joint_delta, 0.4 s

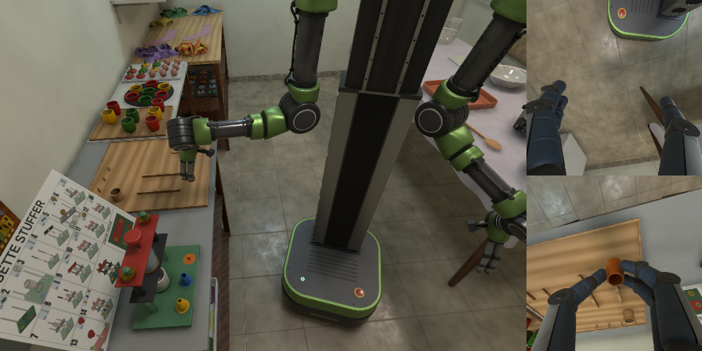R joints 60 -5 99 -41 -98 -74, 193 -573 114, 4 -15 -99, 98 21 0, 16, tips 0 -18 145, 12 17 146, -12 15 147. L joints 47 -18 90 -28 -100 -45, 170 390 -12, 0 0 -100, -100 0 0, 126, tips 0 75 145, 12 -74 147, -12 -74 147. Torso joints 781. Base. Camera 817 -128 809, -68 -20 -70, -26 97 -2

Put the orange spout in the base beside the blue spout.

R330517493509508472485t500506498i500496499m500492497 B500500500
